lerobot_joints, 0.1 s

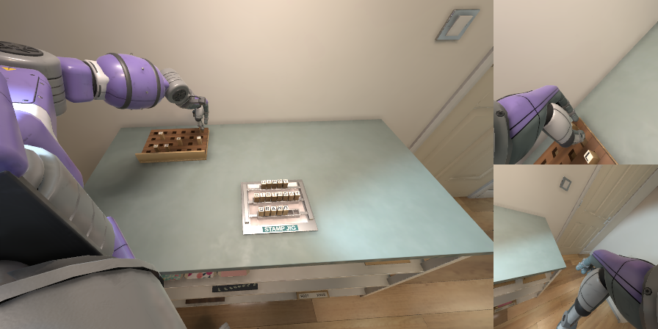R joints 18 120 18 131 86 -53 59, 440 -261 317, 0 0 -100, 100 0 0, 96, tips 15 -12 123, 21 106 124, 4 106 125, -13 107 122. L joints 111 89 -109 81 69 -34 41, 453 616 84, 0 -1 -100, -84 -54 0, 10, tips 15 -29 124, 15 -65 125, 6 -44 74, -10 -40 66. Torso joints 425. Base. Head 46 47. Camera 144 57 525, 47 49 -74, 72 -69 0
{"right_j1.pos": 18.2, "right_j2.pos": 120.2, "right_j3.pos": 17.8, "right_j4.pos": 131.4, "right_j5.pos": 85.7, "right_j6.pos": -52.9, "right_j7.pos": 59.4, "right_grip.pos": 100, "right_thumb_x.pos": 15.0, "right_thumb_y.pos": -12.0, "right_thumb_z.pos": 123.1, "right_index_x.pos": 21.1, "right_index_y.pos": 105.6, "right_index_z.pos": 124.2, "right_middle_x.pos": 4.0, "right_middle_y.pos": 106.3, "right_middle_z.pos": 125.3, "right_ring_x.pos": -12.5, "right_ring_y.pos": 106.7, "right_ring_z.pos": 121.6, "left_j1.pos": 111.3, "left_j2.pos": 88.6, "left_j3.pos": -109.2, "left_j4.pos": 80.6, "left_j5.pos": 68.8, "left_j6.pos": -33.9, "left_j7.pos": 41.4, "left_grip.pos": 11, "left_thumb_x.pos": 15.0, "left_thumb_y.pos": -28.9, "left_thumb_z.pos": 124.3, "left_index_x.pos": 15.0, "left_index_y.pos": -64.7, "left_index_z.pos": 125.4, "left_middle_x.pos": 6.5, "left_middle_y.pos": -43.7, "left_middle_z.pos": 74.2, "left_ring_x.pos": -9.7, "left_ring_y.pos": -40.4, "left_ring_z.pos": 66.0, "t1.pos": 424.6, "forward.pos": 0.0, "left.pos": 0.0, "turn_left.pos": 0.0, "pan.pos": 46.1, "tilt.pos": 47.4}

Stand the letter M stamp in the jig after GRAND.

{"right_j1.pos": 18.3, "right_j2.pos": 120.1, "right_j3.pos": 17.7, "right_j4.pos": 131.4, "right_j5.pos": 85.7, "right_j6.pos": -53.0, "right_j7.pos": 59.4, "right_grip.pos": 100, "right_thumb_x.pos": 14.9, "right_thumb_y.pos": -12.0, "right_thumb_z.pos": 123.1, "right_index_x.pos": 21.1, "right_index_y.pos": 105.6, "right_index_z.pos": 124.3, "right_middle_x.pos": 3.9, "right_middle_y.pos": 106.3, "right_middle_z.pos": 125.3, "right_ring_x.pos": -12.6, "right_ring_y.pos": 106.7, "right_ring_z.pos": 121.6, "left_j1.pos": 109.0, "left_j2.pos": 84.1, "left_j3.pos": -109.2, "left_j4.pos": 73.5, "left_j5.pos": 64.2, "left_j6.pos": -36.9, "left_j7.pos": 55.4, "left_grip.pos": 11, "left_thumb_x.pos": 15.0, "left_thumb_y.pos": -29.0, "left_thumb_z.pos": 124.3, "left_index_x.pos": 14.8, "left_index_y.pos": -63.8, "left_index_z.pos": 125.4, "left_middle_x.pos": 6.4, "left_middle_y.pos": -43.9, "left_middle_z.pos": 74.3, "left_ring_x.pos": -9.7, "left_ring_y.pos": -40.5, "left_ring_z.pos": 66.0, "t1.pos": 424.6, "forward.pos": 0.0, "left.pos": 0.0, "turn_left.pos": 0.0, "pan.pos": 46.0, "tilt.pos": 47.4}
